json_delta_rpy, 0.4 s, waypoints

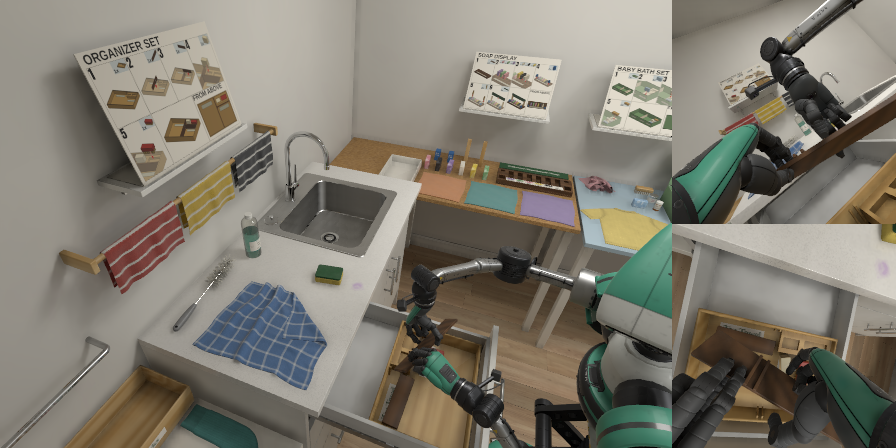R 513 -12 198, -64 29 -71, 65 -29 -70, 39, tips 15 10 115, 15 85 116, 6 43 74, -10 40 66, -21 39 59. L 533 66 210, 70 -31 -64, -60 22 -77, 2, tips 15 -39 125, 24 -56 125, 5 -56 125, -10 -42 56, -22 -42 51. Base. Camera 486 764 1164, 31 -74 -59, -92 -40 1

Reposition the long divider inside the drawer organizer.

{"right": {"position": {"x": 8.5, "y": -3.4, "z": 9.2}, "thumb": {"thumb_x": -0.1, "thumb_y": -0.1, "thumb_z": 0.0}, "index": {"index_x": 0.1, "index_y": 0.3, "index_z": 0.3}, "middle": {"middle_x": 0.0, "middle_y": 0.0, "middle_z": 0.1}, "ring": {"ring_x": -0.1, "ring_y": 0.0, "ring_z": 0.1}, "little": {"little_x": 0.3, "little_y": 0.0, "little_z": -0.1}}, "left": {"position": {"x": -0.3, "y": 0.0, "z": 0.2}, "grip": 0.00, "thumb": {"thumb_x": 4.0, "thumb_y": -31.2, "thumb_z": -15.1}, "index": {"index_x": -3.1, "index_y": 14.5, "index_z": -6.5}, "middle": {"middle_x": -0.1, "middle_y": 16.0, "middle_z": -8.9}, "ring": {"ring_x": -0.2, "ring_y": -0.2, "ring_z": -0.2}, "little": {"little_x": 0.4, "little_y": 0.0, "little_z": -0.1}}, "base": {"forward": 0.0, "left": 0.1, "turn_left": 0.0}}
